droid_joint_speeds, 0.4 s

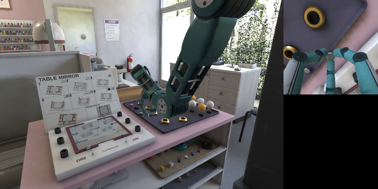R joints 1 21 93 -41 -104 -111, 496 -80 62, 0 0 -100, -10 99 0, 16, tips 0 -16 152, 13 8 152, -15 9 152. Torso joints 750. Base. Camera -177 359 427, 82 -48 -30, -51 -86 -2

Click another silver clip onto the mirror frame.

[-0.38, -0.24, 0.52, 0.04, -0.03, -0.39, 0.99, 0.000, 0.000, 0.000, 0.000, 0.000, 0.000, 0.000, 0.000, 0.000, 0.000, 0.000, 0.000, 0.000]
